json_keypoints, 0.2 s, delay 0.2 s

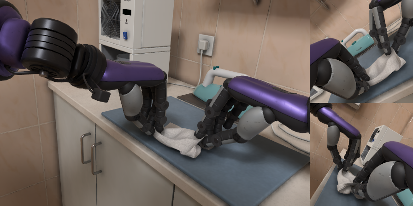R 747 -361 904, 32 49 -81, 67 49 56, 0, tips 26 69 218, 37 92 221, 7 88 220, -22 88 213, -48 92 191. L 794 -222 892, 29 -25 -93, -70 61 -38, 0, tips 26 -69 217, 37 -93 221, 7 -88 218, -22 -88 212, -48 -91 191. Camera 169 -256 1204, 93 5 -37, 8 -99 7
{"right": {"points": [708.6, -419.2, 1001.9, 740.5, -365.6, 898.9, 753.9, -355.8, 910.0], "thumb": [26.3, 68.7, 218.1], "index": [37.0, 92.1, 220.9], "middle": [7.4, 87.5, 219.6], "ring": [-21.9, 87.8, 213.0], "little": [-48.4, 91.9, 191.2]}, "left": {"points": [759.4, -192.0, 1002.7, 786.8, -215.5, 887.8, 800.7, -227.7, 895.3], "thumb": [26.0, -68.9, 217.2], "index": [36.8, -92.6, 220.7], "middle": [6.9, -87.8, 218.0], "ring": [-21.8, -87.8, 212.4], "little": [-48.1, -91.2, 191.3]}}

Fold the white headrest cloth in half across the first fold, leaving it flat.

{"right": {"points": [710.3, -417.7, 1002.2, 742.3, -364.1, 899.2, 755.6, -354.3, 910.4], "thumb": [28.7, 95.6, 208.5], "index": [34.9, 73.5, 213.7], "middle": [8.0, 80.5, 216.3], "ring": [-21.9, 87.7, 213.0], "little": [-48.3, 92.5, 191.2]}, "left": {"points": [759.4, -192.0, 1002.5, 786.8, -215.5, 887.6, 800.7, -227.7, 895.2], "thumb": [28.9, -93.1, 208.5], "index": [35.2, -75.6, 214.2], "middle": [7.8, -83.8, 216.3]}}
